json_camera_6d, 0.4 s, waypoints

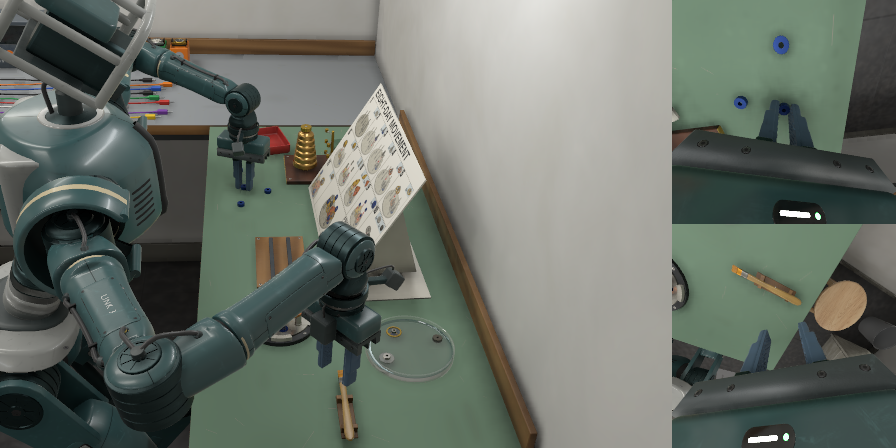R 2 208 1133, -5 83 55, 70 42 -57, 40. L -212 -93 1804, -5 84 54, -96 -19 20, 15. Base. Camera 935, 5 -84 -55
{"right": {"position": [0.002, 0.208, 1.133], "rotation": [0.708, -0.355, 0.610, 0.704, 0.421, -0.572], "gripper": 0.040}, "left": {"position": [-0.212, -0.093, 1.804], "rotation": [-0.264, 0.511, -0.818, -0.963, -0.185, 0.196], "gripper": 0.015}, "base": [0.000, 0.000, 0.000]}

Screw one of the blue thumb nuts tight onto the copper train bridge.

{"right": {"position": [0.002, 0.208, 1.133], "rotation": [0.708, -0.355, 0.610, 0.704, 0.421, -0.572], "gripper": 0.040}, "left": {"position": [-0.212, -0.096, 1.802], "rotation": [-0.264, 0.511, -0.818, -0.963, -0.185, 0.195], "gripper": 0.007}, "base": [0.000, 0.000, 0.000]}
